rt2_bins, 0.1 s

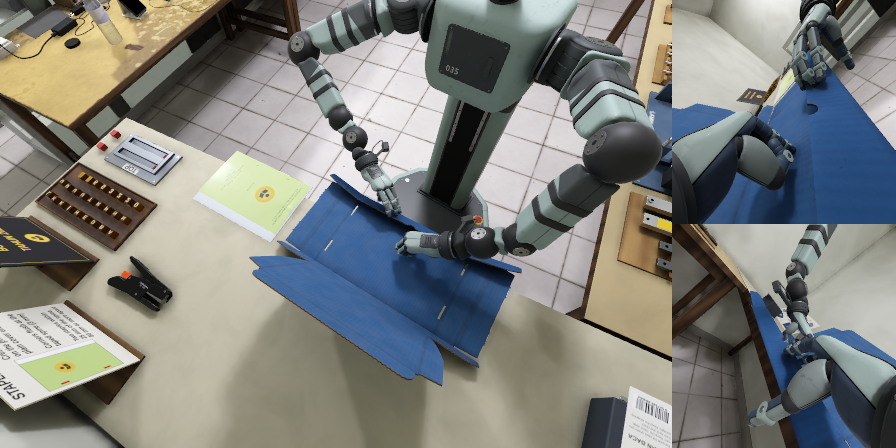R 404 -9 808, 23 47 -85, 35 78 52, 81, tips 12 -10 103, 18 89 104, 6 90 105, -13 92 101. L 494 102 811, 17 -32 -93, -40 84 -36, 0, tips 18 -37 68, 14 -43 105, 5 -36 63, -9 -34 56. Base. Camera 847 232 1606, -34 -35 -87, -63 77 -6

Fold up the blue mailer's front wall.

0 129 128 127 128 128 128 0 128 128 128 128 128 128 127 127 128 128 128 128 128 128 128 128 128 128 255 128 128 128 128 128 128 128 128 128 128 128 128 128 128 128
